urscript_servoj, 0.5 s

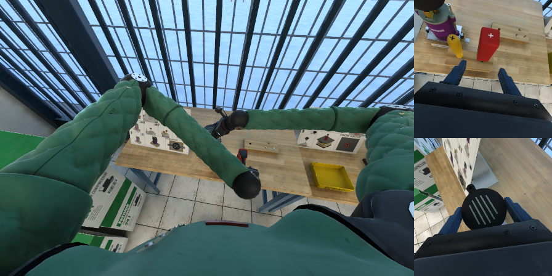R joints 66 57 -92 128 -135 43 31, 632 -107 208, 40 53 -75, 80 -61 0, 92. L joints 82 -3 -118 131 -152 96 120, 397 -212 207, 62 -25 -74, -38 -93 0, 72. Torso joints 848. Base. Head -8 52. Camera 137 -17 799, 60 -8 -79, -14 -99 0
servoj([1.1456, 0.9899, -1.6043, 2.2371, -2.3645, 0.7527, 0.5431]) # right
rq_move(41) # right
servoj([1.4376, -0.0557, -2.0614, 2.2903, -2.6462, 1.6813, 2.1010]) # left
rq_move(87) # left
set_torso([0.848])
set_base([0.000, 0.000, 0.0000])
set_head([-0.1407, 0.9082])

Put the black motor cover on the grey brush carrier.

servoj([1.1045, 0.9785, -1.6191, 2.2029, -2.4161, 0.7133, 0.5518]) # right
rq_move(64) # right
set_base([0.000, 0.000, 0.0001])
